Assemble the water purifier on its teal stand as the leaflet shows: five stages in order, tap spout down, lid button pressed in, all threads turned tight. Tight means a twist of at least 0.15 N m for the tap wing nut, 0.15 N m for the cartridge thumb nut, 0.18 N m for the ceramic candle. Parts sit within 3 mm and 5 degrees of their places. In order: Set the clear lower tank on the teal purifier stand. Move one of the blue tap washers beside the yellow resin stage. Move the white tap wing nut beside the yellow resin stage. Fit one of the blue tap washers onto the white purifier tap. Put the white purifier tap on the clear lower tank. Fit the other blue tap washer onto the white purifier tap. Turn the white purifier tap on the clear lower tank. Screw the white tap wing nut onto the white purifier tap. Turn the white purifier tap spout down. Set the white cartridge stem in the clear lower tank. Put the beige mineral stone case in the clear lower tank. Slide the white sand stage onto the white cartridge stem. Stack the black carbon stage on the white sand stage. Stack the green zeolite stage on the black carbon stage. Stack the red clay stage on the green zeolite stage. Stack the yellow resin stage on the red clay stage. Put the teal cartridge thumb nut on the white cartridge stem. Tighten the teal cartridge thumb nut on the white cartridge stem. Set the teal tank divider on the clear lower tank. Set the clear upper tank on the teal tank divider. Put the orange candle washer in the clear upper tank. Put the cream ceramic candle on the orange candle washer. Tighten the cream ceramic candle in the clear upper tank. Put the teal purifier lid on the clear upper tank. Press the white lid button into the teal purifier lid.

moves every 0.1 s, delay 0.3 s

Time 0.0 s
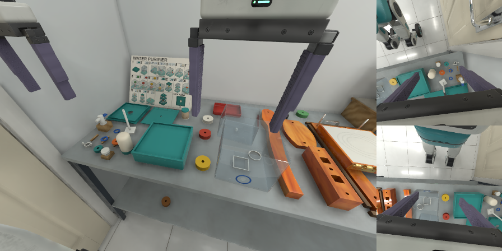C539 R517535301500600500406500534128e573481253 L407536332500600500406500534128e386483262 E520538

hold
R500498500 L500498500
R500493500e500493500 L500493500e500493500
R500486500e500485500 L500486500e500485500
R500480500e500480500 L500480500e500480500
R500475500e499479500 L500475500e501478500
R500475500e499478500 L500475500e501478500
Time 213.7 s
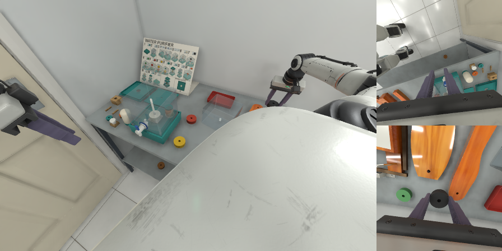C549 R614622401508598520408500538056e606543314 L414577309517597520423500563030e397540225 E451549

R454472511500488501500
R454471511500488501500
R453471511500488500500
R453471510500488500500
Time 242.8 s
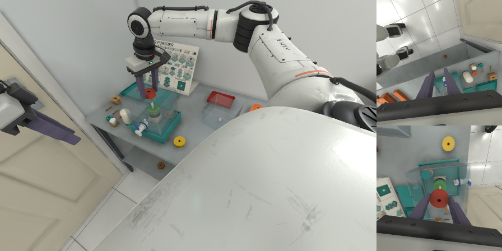C549 R453588377484598513436500423056e537521350 L414577309517597520423500563030e397540225 E451549

R501524500
R500527501
R500523500
R500514500
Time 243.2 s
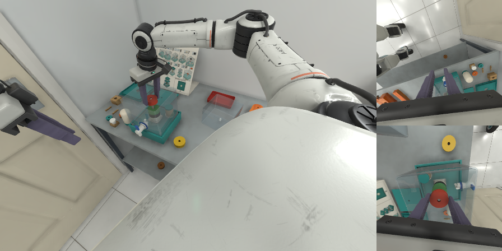C549 R454597376485598513436500423056e537525350 L414577309517597520423500563030e397540225 E451549

R500506500
hold
hold
hold
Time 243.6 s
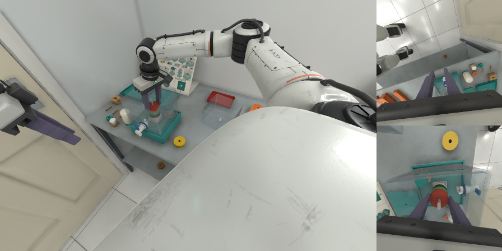C549 R454606376485598513436500423056e537529351 L414577309517597520423500563030e397540225 E451549

R500500500500500500512
hold
hold
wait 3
R500498500
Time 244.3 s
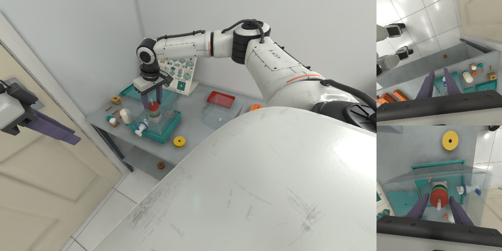C549 R454606376484598513436500423068e537529351 L414577309517597520423500563030e397540225 E451549

R500488500
R500475500e502487499
R500462500
R501452499
R504449496500498499500
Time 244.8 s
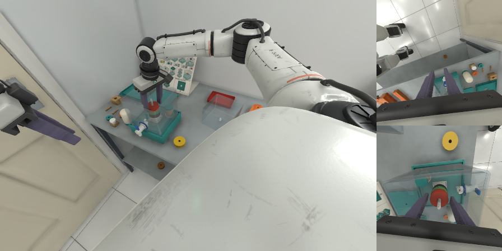C549 R454604376484598513436500423068e537529350 L414577309517597520423500563030e397540225 E451549

R510453491500496499500
R523471479500491500500e527490498
R534489468500485500500e542498497
R540500463500483500500e546505495
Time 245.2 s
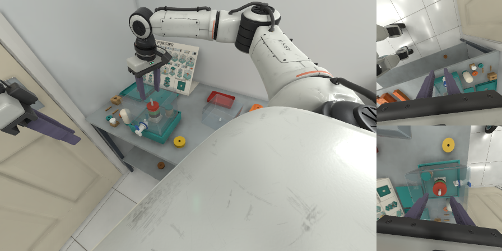C549 R455585376484598513437500422068e538521350 L414577309517597520423500563030e397540225 E451549

R539506464499483500503
R532521469499485499500
R525537476499489499505
R519548483499492499500
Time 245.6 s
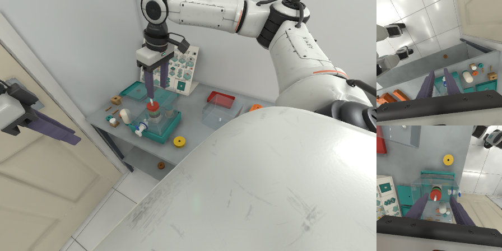C549 R465577366482598511451501413068e554520348 L414577309517596520423500563030e397540225 E451549

R514552487499494500500
R512553488499495500500
R511552489500495500504
R511550490500495500500e505510497
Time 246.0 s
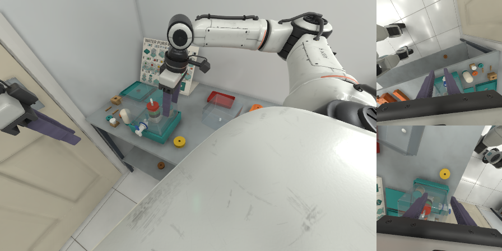C549 R479591353480598507470501405073e568527346 L414577309517596520423500563030e397540225 E451549

R510547491500496500500e502507499
R506537494
R503525497500499500500
R501512499
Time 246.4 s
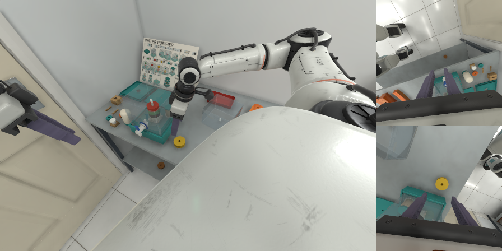C549 R484614348480598505477501403077e571533344 L414577309517597520423500563030e397540225 E451549

hold
R500500500
hold
R500501500
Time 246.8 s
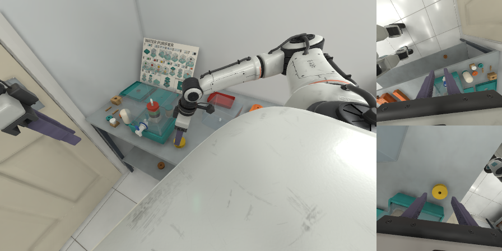C549 R486626346480598505479501402077e570535345 L414578309517597520423500563030e397540225 E451549

R500506500
R500513500499499501500
R500521499
R500524500
R500520500
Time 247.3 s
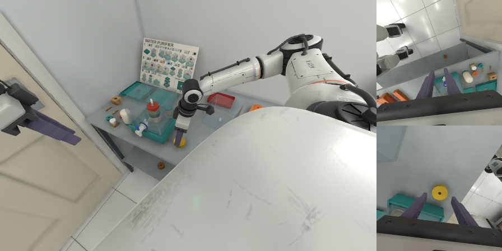C549 R486628346480598505479500402077e570535345 L414578309517597520423500563030e397540225 E451549

R500514500
R500507500
hold
hold
